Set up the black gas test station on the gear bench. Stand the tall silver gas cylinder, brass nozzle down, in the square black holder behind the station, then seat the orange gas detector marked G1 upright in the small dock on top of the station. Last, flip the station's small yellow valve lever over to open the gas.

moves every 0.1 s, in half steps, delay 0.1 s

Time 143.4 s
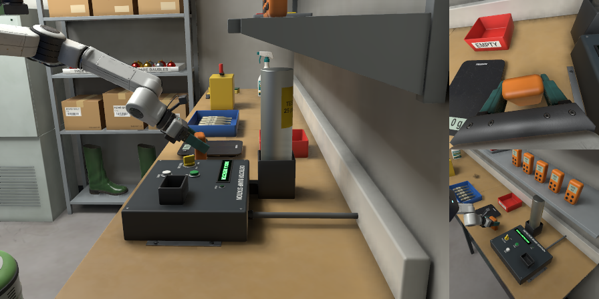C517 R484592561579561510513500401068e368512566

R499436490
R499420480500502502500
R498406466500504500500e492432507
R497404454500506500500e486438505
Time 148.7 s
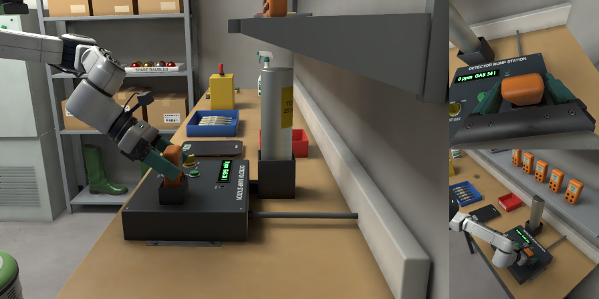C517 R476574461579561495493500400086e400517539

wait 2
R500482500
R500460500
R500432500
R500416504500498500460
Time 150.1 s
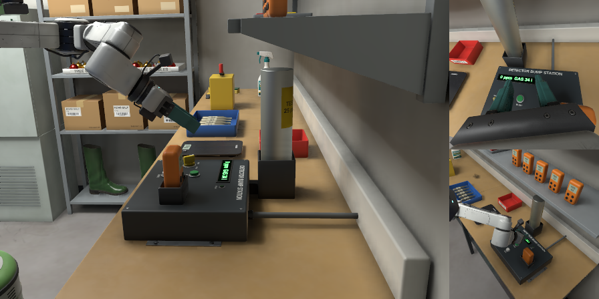C517 R483559489576562520525500403046e395507547

R474562588500470502500
R467562578500474502500
R472556560500482500500
R483546541500488500500
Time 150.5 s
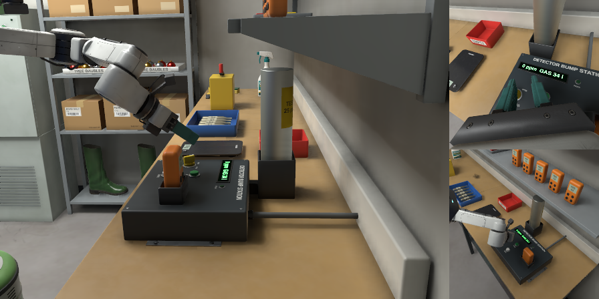C517 R478572509569564535546500411032e389514552

R494542524500492502500
R501538518500496500468
R505536510500498500500
R506530506
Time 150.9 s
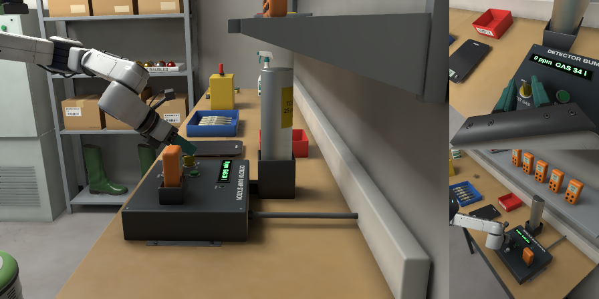C517 R476582515566564540551500414032e386519553

R504518502
hold
hold
hold
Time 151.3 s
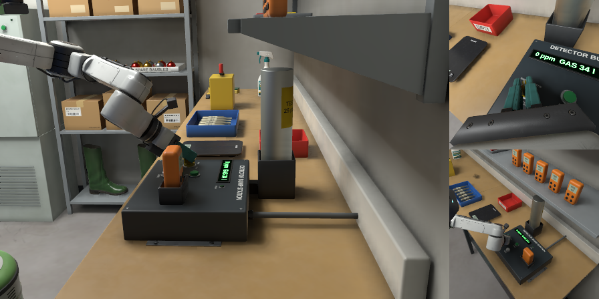C517 R477586516566564540552500414009e386522552

R498500500500510500500
R500500500500524500500
R500500500500534500500
R500500500500538500500
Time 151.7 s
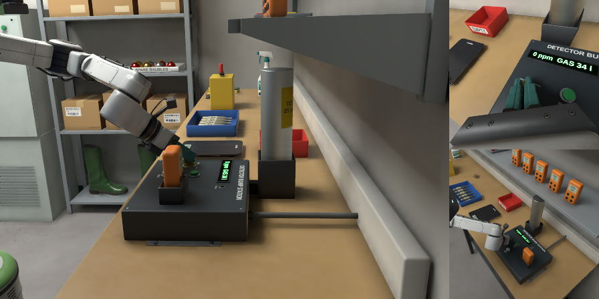C517 R477586516569564535545500411009e384521554

R500500498500540500500
R500500498500540500500
R500500498500540500500
R500500498500540500500
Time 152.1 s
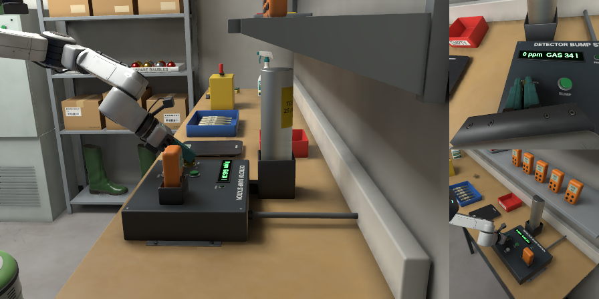C517 R477586515576564514518500402009e378515560

R498500498500540500500
R498500498500540500500
R498500498500540500500
R498500498500540500500
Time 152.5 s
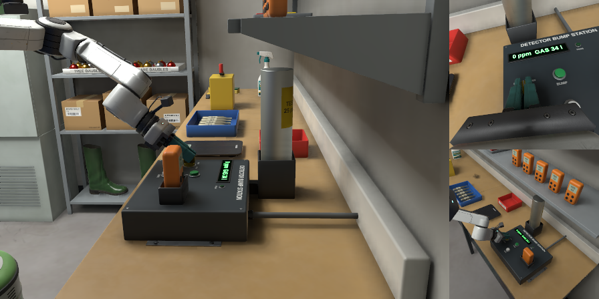C517 R477586514577564491489500401009e376504562

R498500498500540500500
R498500498500540500500
R498500498500540500500
R498500498502540502500
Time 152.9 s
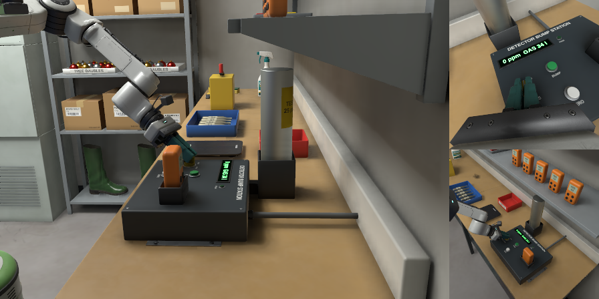C517 R477586513571563469460500408009e383489557

R498500500502536502500
R498500500502528502500
R498500500502516502500
R498500502
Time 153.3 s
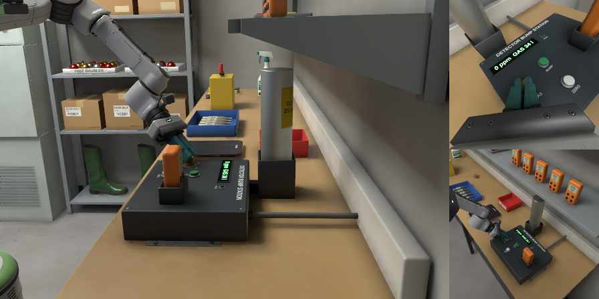C517 R477586513561563452438500422009e391483550

hold
hold
R498500502502504502511
hold
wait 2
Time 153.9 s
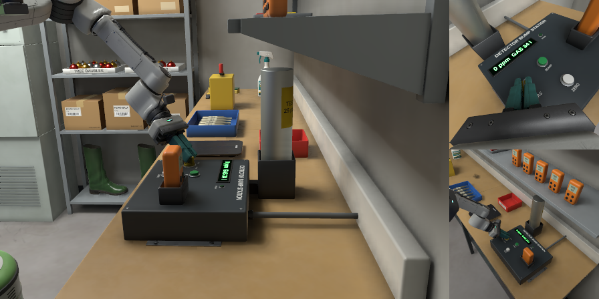C517 R477586513560563451437500422009e391483549

hold
hold
R498492500500500500540e494496504
R496476502500500500540e487486509
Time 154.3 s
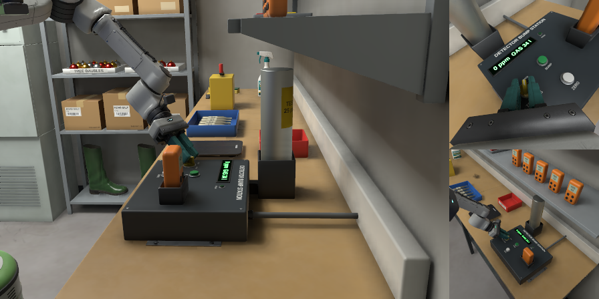C517 R476586513559564451436500423024e392482549

R490456507500498500540e480464507
R485438509500492500532e474442504
R477432512500484500500
R469436512500474500500
